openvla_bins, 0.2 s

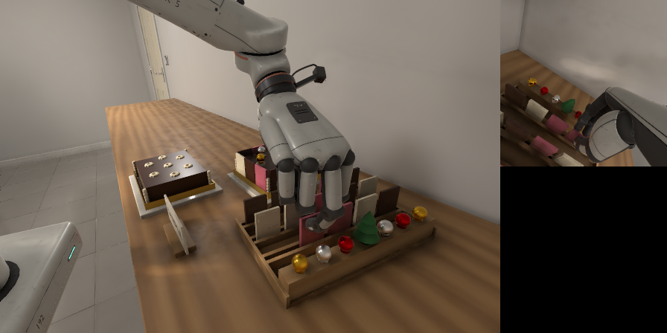R 104 76 400, 6 91 40, 40 35 -85, 7, tips 21 50 176, 34 78 179, 9 80 178, -14 57 94, -30 55 85. Camera 1121, -6 -91 -41

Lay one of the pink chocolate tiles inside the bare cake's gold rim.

128 128 128 128 128 128 0 128 130 128 128 127 128 128 126 128 128 128 128 128 128 128
